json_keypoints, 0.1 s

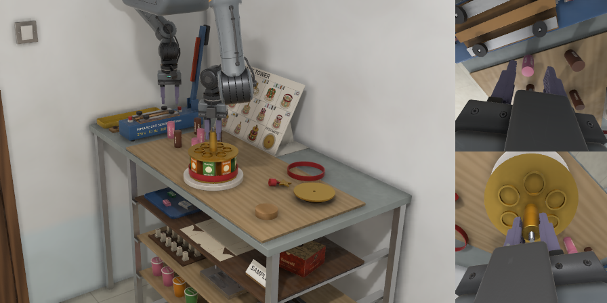R 150 -41 172, 0 0 -100, -73 68 0, 27. L 248 430 157, 0 0 -100, 88 -48 0, 45. Base. Camera -950 -1709 935, 53 76 -38, 82 -57 1
{"right": {"points": [150.0, -41.3, 292.1, 167.2, -57.4, 172.2, 133.1, -25.5, 172.1]}, "left": {"points": [248.2, 429.8, 276.6, 276.9, 414.4, 156.6, 219.8, 445.5, 156.5]}, "base": [0.0, 0.0, 0.000]}

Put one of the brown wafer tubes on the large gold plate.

{"right": {"points": [150.2, -41.3, 292.2, 153.5, -51.0, 172.2, 147.0, -32.0, 172.2]}, "left": {"points": [248.5, 430.1, 276.9, 277.3, 414.7, 156.9, 220.2, 445.9, 156.8]}, "base": [0.0, -0.1, 0.000]}
